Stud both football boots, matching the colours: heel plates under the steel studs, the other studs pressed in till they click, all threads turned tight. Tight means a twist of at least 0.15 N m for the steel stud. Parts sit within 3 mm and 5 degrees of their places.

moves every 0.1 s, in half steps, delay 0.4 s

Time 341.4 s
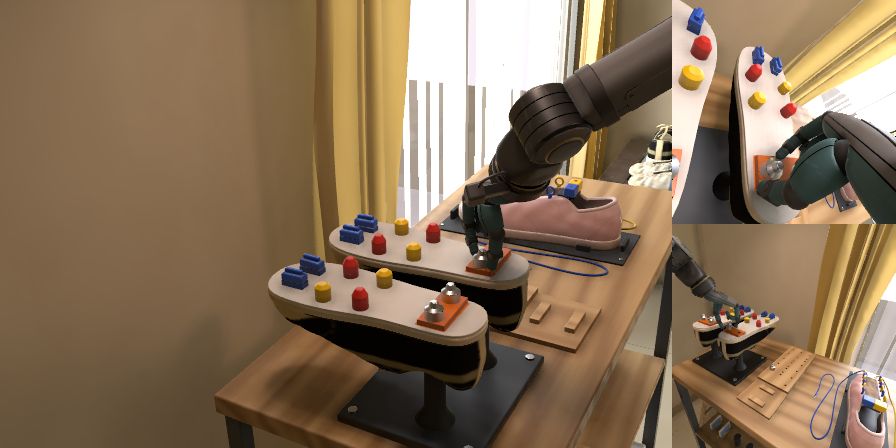C525 R537606454501600499459501591018t514518604i514559606m506538558e620525423

R499498506502422501500
R498498504502422501500
R498498504499420502500
R497498501499410502500
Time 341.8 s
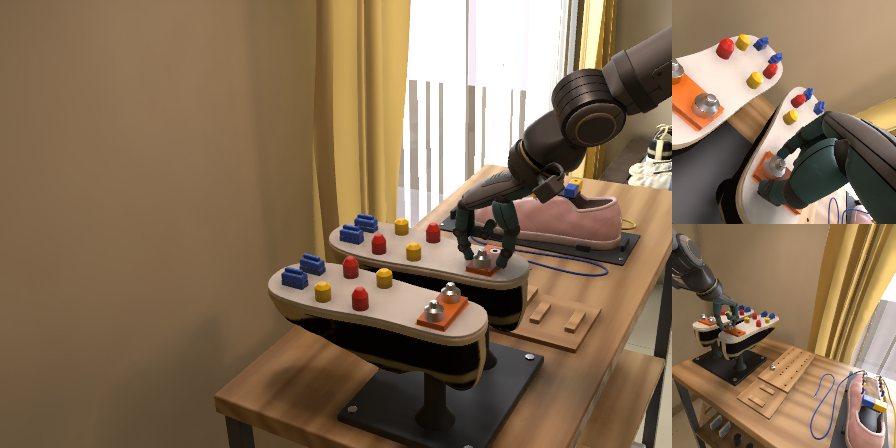C525 R537606454501600499414501551017t513519604i513560606m506537562e628523423

R496498500499388502500
R496498500499366502500
R497498501499352502500
R499498502497346501500
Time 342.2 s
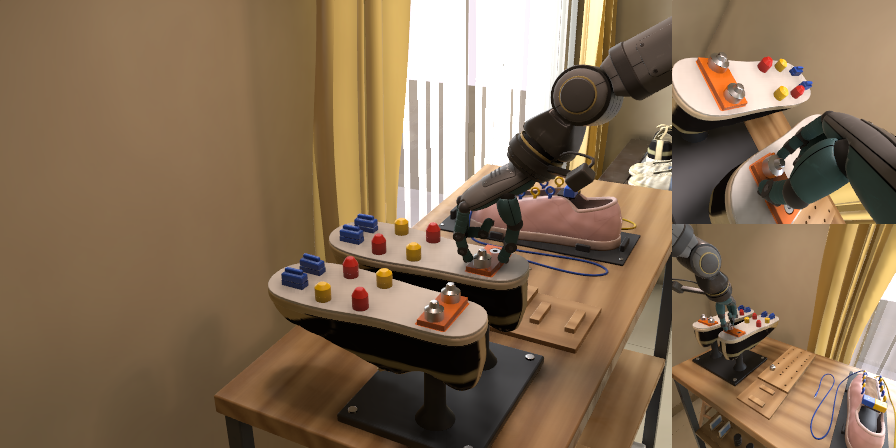C525 R538606455501600501401501513016t513519604i513560606m505537562e627523426

R501500503497346501500
R501500503497346501500t500504500i500494500
R504500502498346499500
R503500504498368499500t499504500i500494499
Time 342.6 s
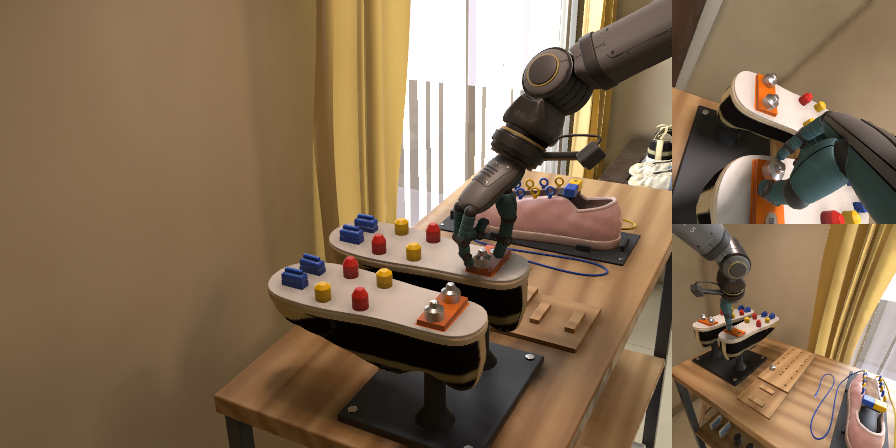C525 R537606454501600501413501450016t513519604i513560606m505537562e620527436

R503500504500412500500t499504500i500494499
Ri500499499
Rt500501500i500499500
Rt500505499i501493498m500500499
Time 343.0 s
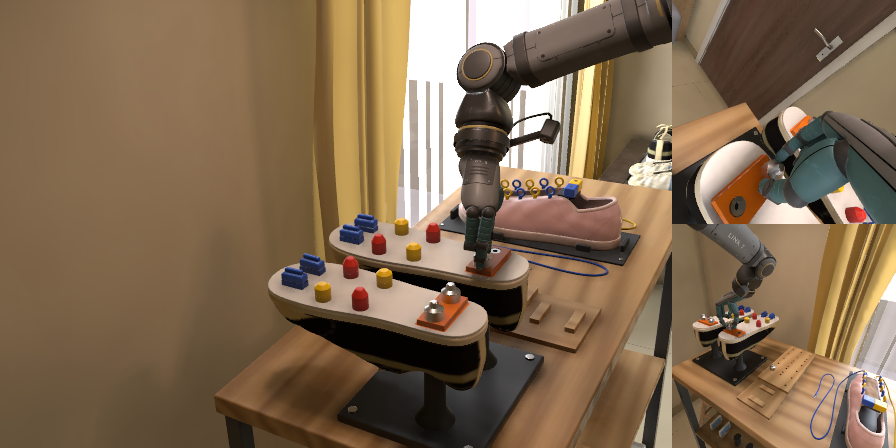C525 R537606454500600500479500402012t513521604i513556606m505537562e607538448

Rt501511497i502485496m500500497
Rt502517494i504480493
R502498501500514500500m500500497
R502498501498530499500t502517494i503481493m500500497
